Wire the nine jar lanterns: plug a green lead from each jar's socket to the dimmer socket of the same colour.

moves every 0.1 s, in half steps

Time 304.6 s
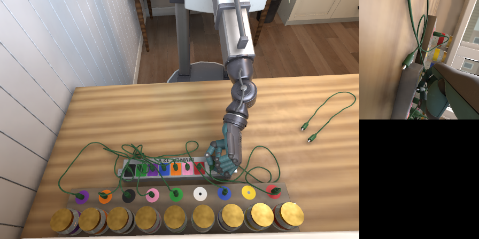C556 R514635299420546462543500410000t506541601i520555603m507532570r493528563l483531556e540602366

Rt516524481i506476478
hold
hold
hold
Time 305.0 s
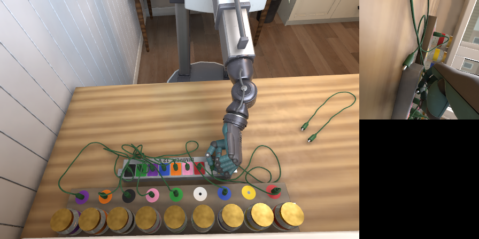C556 R514635299420546462543500410000t505541601i520555603m507532570r493528563l483531556e540602366

hold
hold
Rt517524480
hold
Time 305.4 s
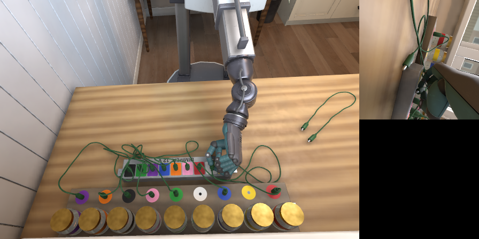C556 R514635299420546462543500410000t505541602i520555603m507532570r493528563l483531556e540602366

hold
hold
hold
hold
hold
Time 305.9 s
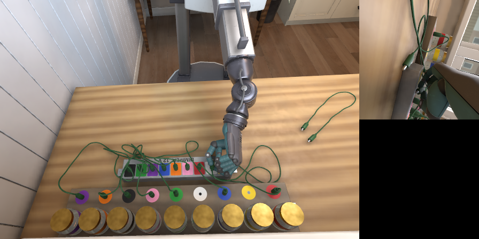C556 R514635299420546462543500410000t505541601i520555603m507532570r493528563l483531556e540602366

R496500499t518524479i506477478
R497494497t518522481i506479480m500500499
R497488497t518521483i505480482
R497486497t517518487i504483486l501500500
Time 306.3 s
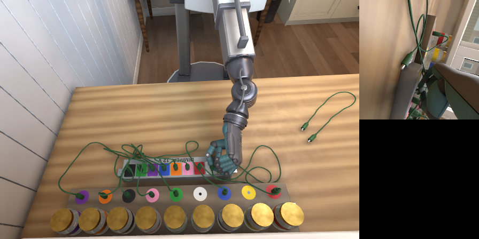C556 R514634299420546462543500410000t506541602i520555603m507532570r493528563l483531556e540601366

R497484500t517514490i503486489m500499498r499500497l500500498
R497480500t516510493i502489492
R497474500502500494500t513509493i502489492m500500499r499500498l500500499
R496468499506500487500t504510493i502487491m500500501l501500501
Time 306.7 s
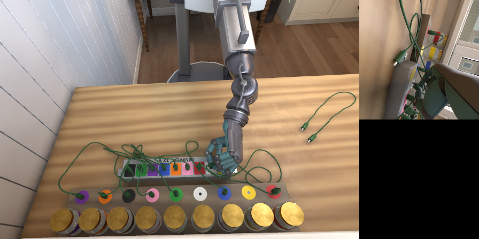C556 R513630299420547462543500410000t518537606i519557604m507532568r492528562l483531555e539597366

R494466498509500479500
R494470498512500476500i502489493m500501501r500501500l501500502
R494476498511500478500
R497480497508500481500r500501500
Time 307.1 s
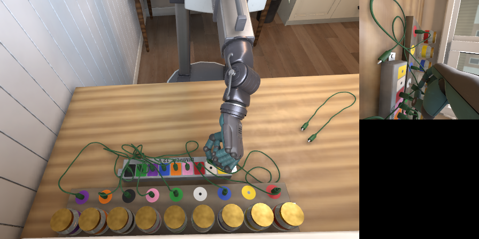C556 R513624299429561466543500410000t518536606i519556603m507532569r492529563l483531555e535586364

R498488499505500488500
R498494499
hold
hold
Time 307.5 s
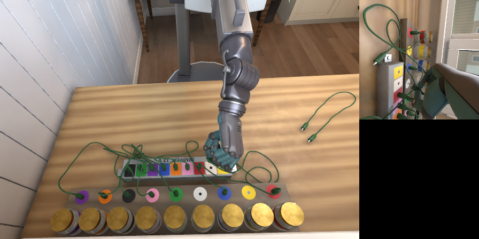C556 R513622299432566468543500410000t518536606i519556603m507532569r492529563l483531556e534583364

hold
R506494518504500493500
R515490536508500484500
R517496543513500475500
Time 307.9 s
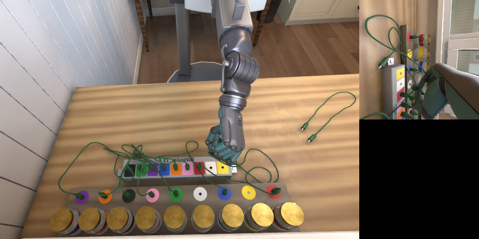C556 R515621304437572470543500410000t518536606i519556603m507532569r492529563l483531556e533581366

R516508540516500469500t501513491i502489493
R515516538517500464500t501515489i503487491
R516518537517500464500t501517488i503486490
R516518537517500464500t502519486i503484488
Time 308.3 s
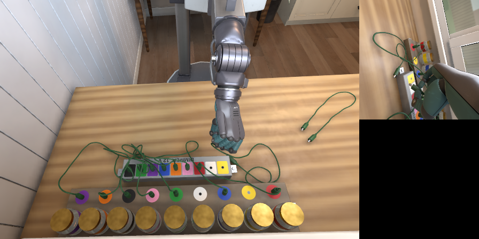C556 R520625312457588479543500410000t518536606i520555603m507532570r492529563l483531556e529577371

R515520536517500464500t502521484i504483487
R515522536518500463500t502523482i504482485
R515522536519500464500
R513524537519500464500
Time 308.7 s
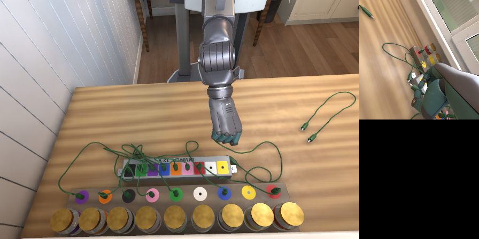C556 R524630320481598491543500410000t518535607i520555603m507532570r492529563l483531556e523578373

R515524536518500463500
R513526534517500464500
R514530533518500466500
R511532530518500466500
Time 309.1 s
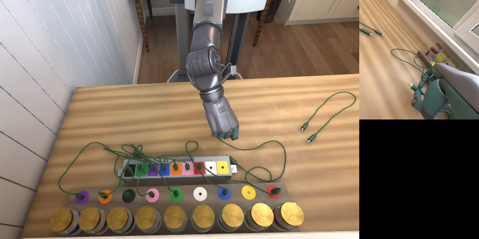C556 R529636328506600503543500410000t518536607i520555603m507532570r492529563l483531556e516582374

R511534525517500467500
R507536519513502475500
R504536514508500484500t502522483i504484488
R502524507505500491500t501517487i502487492
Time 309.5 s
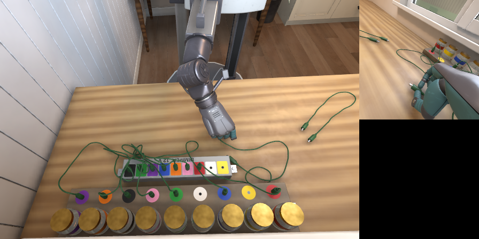C556 R531643332522597511543500410000t518535607i519555603m507532570r492529563l483531556e510590374

R500510503t501513491i502491495m500500499r500500499l501500500
hold
Rl500500501
R498500499m499500500
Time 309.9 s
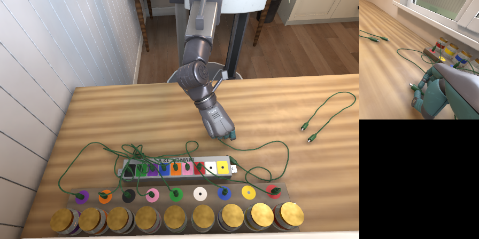C556 R531644333523597511543500410000t518535607i519555603m507532569r493529563l483531556e510591374

hold
Rt500510493i501493495m500500501
Rt500503498i500498499m501500500
Rt500499500i500501500r500500501l500500499
Rr500500501
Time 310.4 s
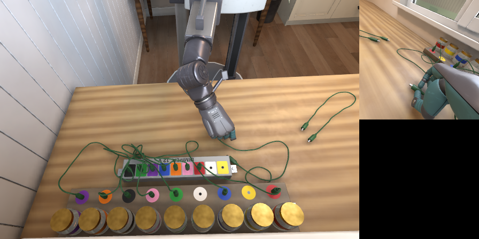C556 R531644333523597511543500410000t518535606i519556604m507532570r493529563l483531556e510591374

Rt500499500i500501500r500500499
Rt500497499i499505501m499500503r499500506l500500506
Rt500494498i499508501m499502511r499500505l500501508
Rt500493498i499509501m499501508r499502511l500500507
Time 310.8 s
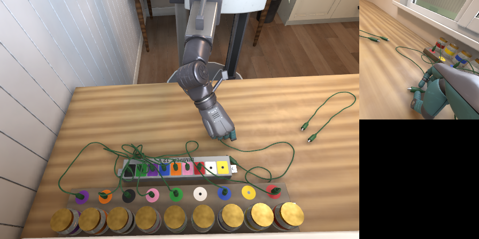C556 R531644333523597511543500410000t518532605i519560604m507532573r492529568l482531560e510591374

Rt499496499i499506501m499503511l500501508
Rt499500500m500502507r500502506l500501505
Rt500501500m500502507r500501504l500501506
Rm500501503
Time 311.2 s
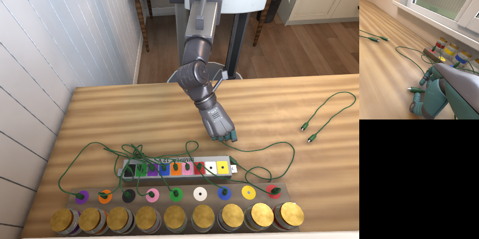C556 R531644333523597511543500410007t517529605i518566605m507535584r492531576l482532567e510591374

Rm500501503l500500504
hold
R496496499
R487474500l500501501
R477452499
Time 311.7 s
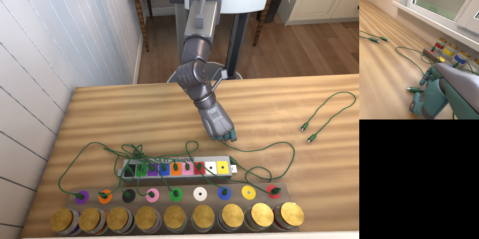C556 R530642333523597511543500410007t518529604i518566605m507536587r492531578l482532570e509589374

R467452499
R463466498
R473482498
hold
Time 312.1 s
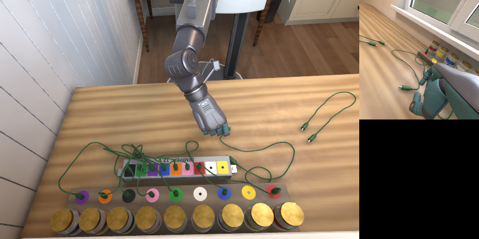C556 R524634333523597511543500410007t518529604i518566605m507536587r492531578l482532570e504583374

R497500500
hold
R498500499
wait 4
R500500500
hold
hold
hold
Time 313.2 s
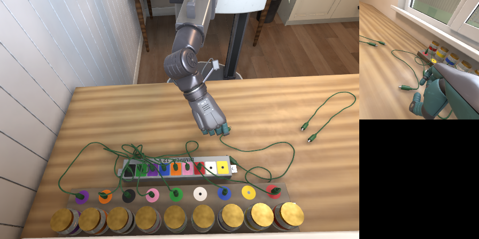C556 R524634333523597511543500410007t518529604i518566605m507536587r492531578l482532570e504583374

R504504498500496497500
R507506498500490497500
R508508499501488498500
R510510501501486498500
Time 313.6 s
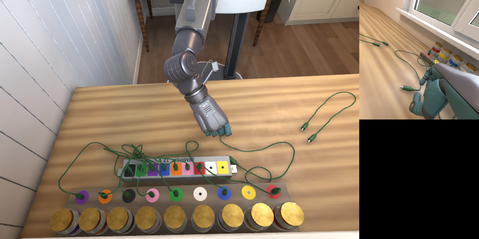C556 R525635333523596513549500413007t518529604i518566605m507536587r492531578l482532570e504584373

R511512499501484498500
R513514497501482498500
R513514497501480498500
R513516497501480498500
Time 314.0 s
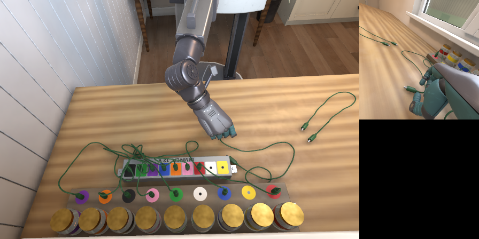C556 R528638333522596517560500420007t518529604i518566605m507536587r492531578l482532570e504586368

R511516499501482496500
R508514499501484496500
R507516501501488498500
R508520499500492500500
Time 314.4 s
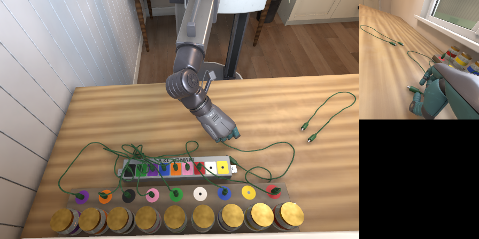C556 R530641333522596520568500427007t518529604i518566605m507536587r492531578l482532570e504590365

R508524499
R506522499
R502518501
R500514500
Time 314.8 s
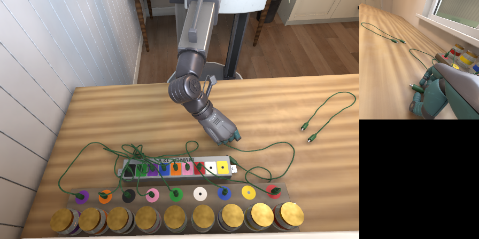C556 R531646333522596520569499428007t518529604i518566605m507536587r492531578l482532571e505594364

R498508499
hold
Rt499500500
hold
Rt499502500i500499500
Rt500505500i501496500
R498502499
Ri501495499
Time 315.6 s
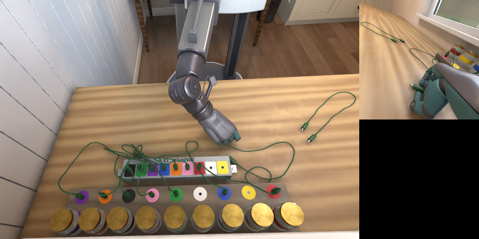C556 R531646333522596519569499427002t518532604i519563605m507536587r492531578l482532571e505594364

Ri500495499
Rt499502500i500495499
Ri500496499
Rt500501499l501500500
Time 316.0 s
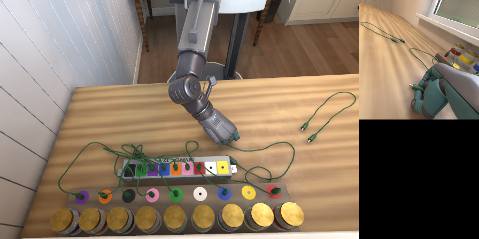C556 R531646333522596520569499427000t518534604i519559604m507536587r492531578l482532571e505594364

Rt501507496i502492495m500499497r500499496l501499497
Rt502513492i503488491m500498496l502499496
Rt501512493m500498496r500499496
Rt500509496i502491495m500498496r500499496l502500496
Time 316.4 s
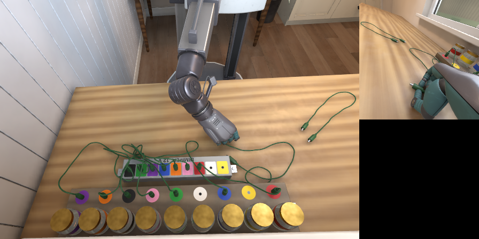C556 R531646333522596520569499427000t519536603i519557602m507534583r492530575l483531567e505594364

Rt499506497i501493497m500498496r500499496l501499496
Rt500507497m500498496r500499496
Rt500508496i501491496m500499496r500499496l501499496
Rt500509494i502490494m500499496r500499496l501500496
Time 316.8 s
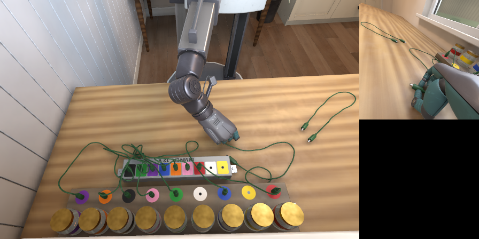C556 R531646333522596519569499427000t518536604i519558604m507532579r492529571l483530562e505594364

Rt501511493i503488493m500499496r500499496
Rt501513492i502487491m500499496r500499496l500500498
Rt501515491i503486490m500500496r500500496l500500498
Rt501516490i503485490
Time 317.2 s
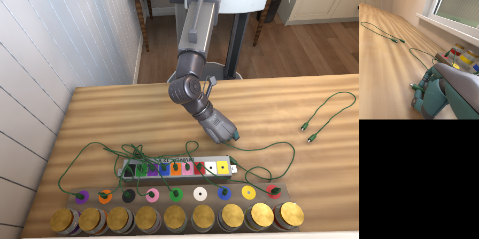C556 R531646333522596519569499427000t518536604i519557603m507531574r492528567l483530558e505594364

Ri503485490m500500497r500500497
R497498497m500501498r500500497l501501499
R495476491499502504500m500501498
R491456482495502509500t502515490i503487491m500501498
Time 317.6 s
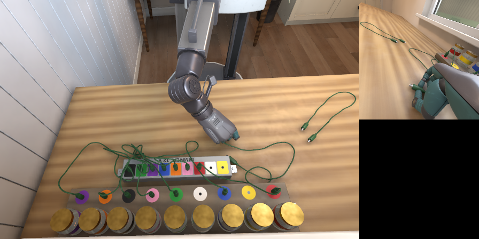C556 R531644332521596519568500427000t517536605i520556603m507532571r492528564l483531556e505592364

R489452475489504517500t501510494i501491495
R488462474482508524500t501508495i501493496
R486470473478510529500t501509494i501492495
R486474470478508529500i502491495l500500501
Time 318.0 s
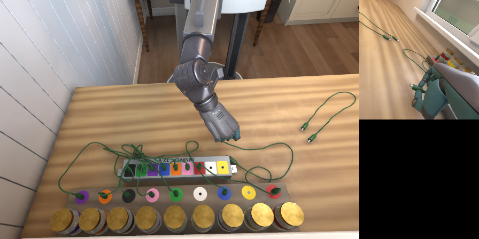C556 R528636326506600508565502424000t517536605i519557603m507533570r492528564l483531556e510583365

R486476467480508530500t501510493i502490494
R486478467480508530500t502512492i503488493r499501499
R484480469478510529500t502513491i502487491
R484480469477510530500t502515490i502486490
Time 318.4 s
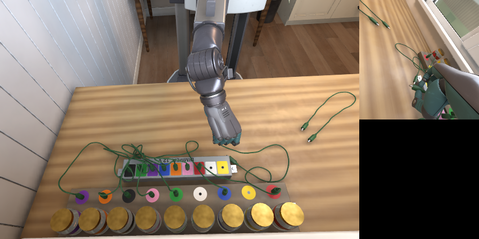C556 R524631319484599494559504419000t517536605i519556603m507533570r492529564l483531556e517578367

R484482466479510532500t502517488i503485489
R484482466479508532500
R484484466478508529500
R484484466478508529500
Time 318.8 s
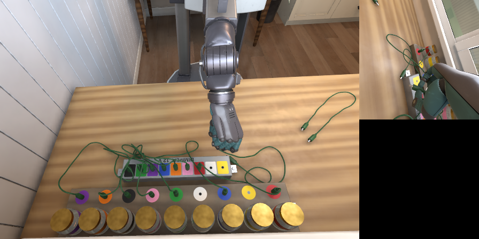C556 R520627312462591481553504415000t517536605i520556603m507533570r492529564l483531557e524577368

R484484466479510532500
R483486465479510532500
R484488466478508529500
R484490466480508527500
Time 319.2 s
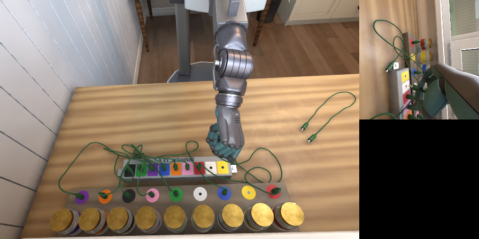C556 R516623304442577471546502411000t517536605i520556603m507533570r492529564l483531557e531579366

R486496470485506521500
R488502474489504517500
R490504484t502515490i502487491
Rt502510493i501491494r500500498l501500500
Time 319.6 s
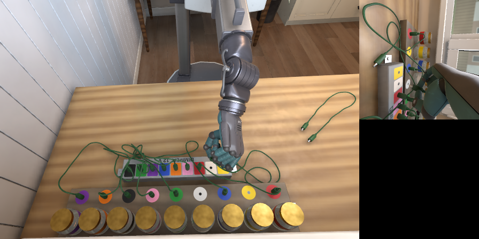C556 R513622299433566467543500410000t517536605i520556603m507533570r492529564l483531557e533583364

R498502499499500502500t502508495i501492496
hold
R498500499
hold
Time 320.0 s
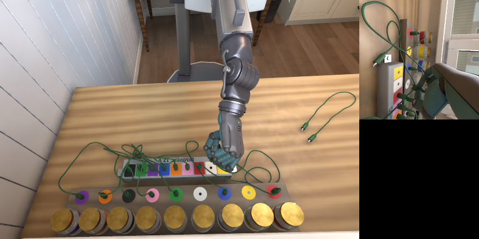C556 R513622299432566467543499410000t517536605i520557604m507533570r492529564l483531556e534583364

hold
hold
R497516497495502512500t501510493i501490494
R497528497489502525500
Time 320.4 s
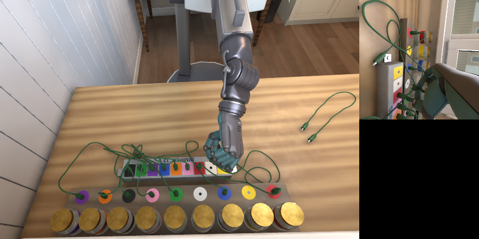C556 R513623299430563467543500410000t517536605i520557604m507533570r492529564l483531556e534585364

R498532496487500528500t501512492i501489493
R500528497488498524500t502511493i501490494
R500520497492500516500
R500512497495500509500
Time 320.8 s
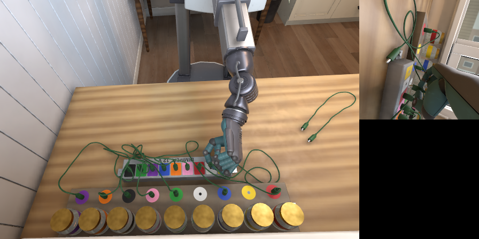C556 R512628298421548462543500410000t517536605i519556603m507533570r492529564l483531556e538596365

R498506499499500504500
hold
hold
R500504500
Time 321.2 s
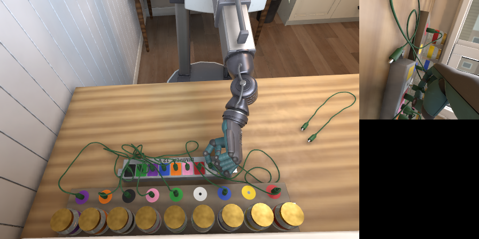C556 R512629298420546462543500410000t517536605i519557604m507533570r492529564l483531556e539597365

R501508498
R500508497
R498506499
R499504502
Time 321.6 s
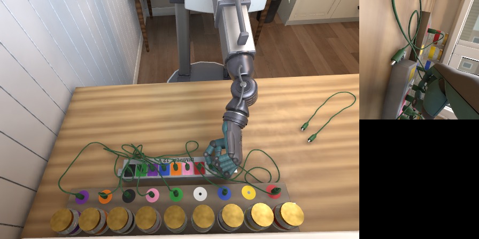C556 R513630298420546462543500410000t517536605i519557604m507533570r492529564l483531556e539598365

R499504502t502512492i502489493
R499506502t502514491i503487492
R500506503t503516489i503486490
Rt503518487i503484488
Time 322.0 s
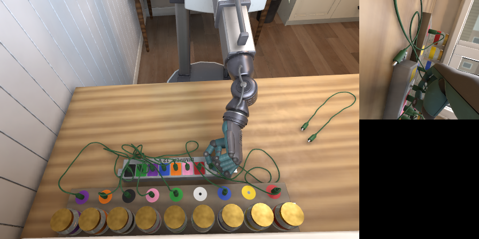C556 R513631298420546462543500410000t516536605i519556603m507533570r492529564l483531556e539598365

R500506500t504519486i504483487
Rt504521484i505481485
hold
hold
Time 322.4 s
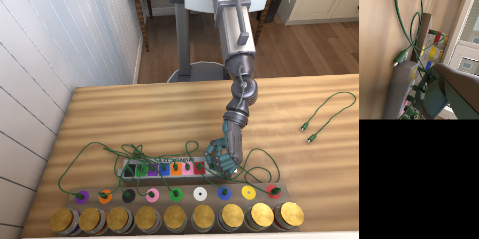C556 R513631298420546462543500410000t516536605i519556603m507533570r492529564l483531556e539599366

R500504500
R502506501
R503506503
R503506503
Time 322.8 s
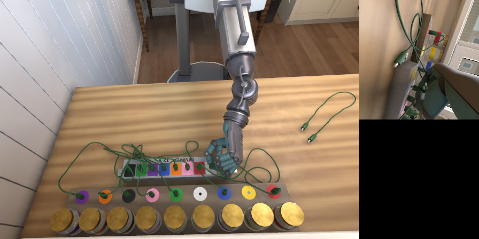C556 R514631299420546462543500410000t516536605i519556603m507533570r492529564l483531556e540599366

R500508500
hold
hold
hold
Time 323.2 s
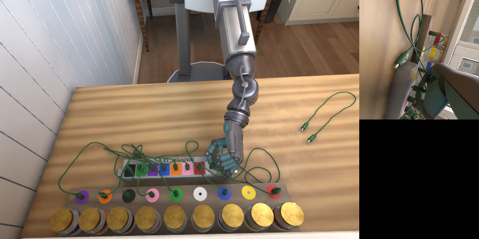C556 R514632299420546462543500410000t515537605i519556603m507533570r492529564l483531556e540599366

hold
hold
R500510500
R502514501t506527477i506477478r500500499l501500501
R497518500t507528475i507476476
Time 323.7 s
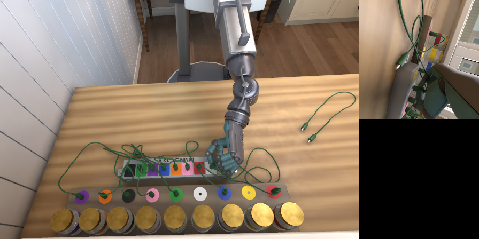C556 R514632299420546462543500410000t514537605i519556603m507533570r492529564l483531556e540599366

R493522499
R494522498t508528475i507475476
R497518497
R498518499
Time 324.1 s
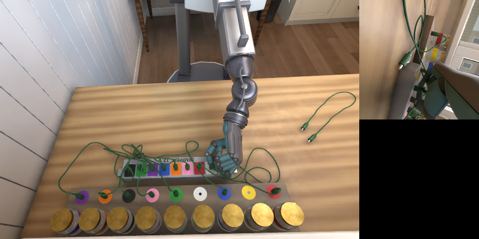C556 R514633299420546462543500410000t514537604i519557603m507533570r492529564l483531556e540601366

hold
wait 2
R499518494
R499520492
R497520495
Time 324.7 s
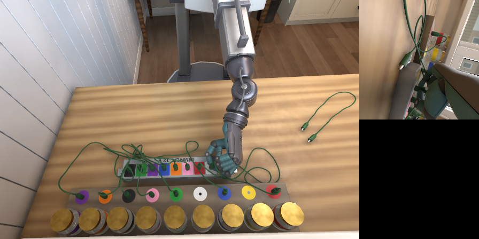C556 R514634299420546462543500410000t513538604i519557603m507533570r492529564l483531556e540601366

R494520495
R493520499
R496520502
R500520500
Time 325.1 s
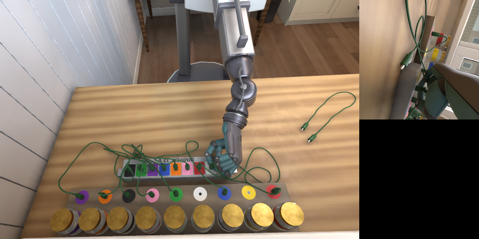C556 R514634299420546462543499410000t511538604i519558604m507533570r492529564l483531556e540601366

R504520498
R503518497
R498518496
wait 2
R498508496
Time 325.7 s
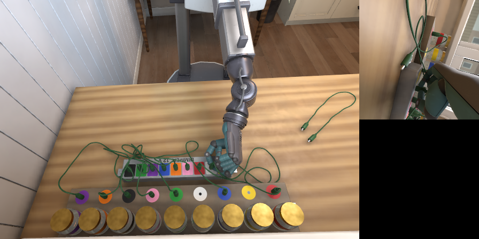C556 R514634299420546462543499410000t511538604i519558604m507533570r492529564l483531556e540602366

R498498496
R498496499
R498494499
hold
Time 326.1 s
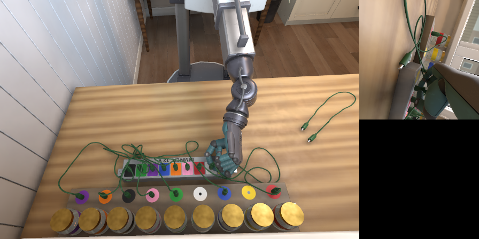C556 R514633299420546462543500410000t514538604i519557604m507533570r492529564l483531556e540600366

Rt508525479i506476478
Rt508527476i507474476l500500501
hold
Rt508527477i506475476
R498500499t507521484i505481484m500500503r499500503l501500503
Rt504506494i501495496m500501510r499501509l500500505
Rt504493499i499508501m500501513r499501508l500500511
